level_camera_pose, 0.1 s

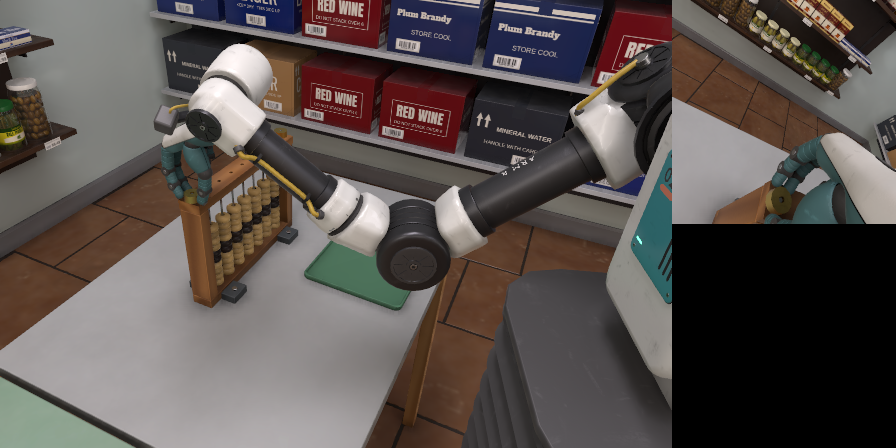R -203 420 684, 1 100 -1, -80 1 60, 26, tips 14 27 124, 24 67 125, 7 68 126, -10 42 56, -22 41 51. Base. Camera 650, 3 57 82, 100 -4 0
R449605421501600499420501560026t500500500i500500500m500500500r500500500l500500500 B500500500

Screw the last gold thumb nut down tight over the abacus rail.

R449605421501600499400501509026r500499501l500500501
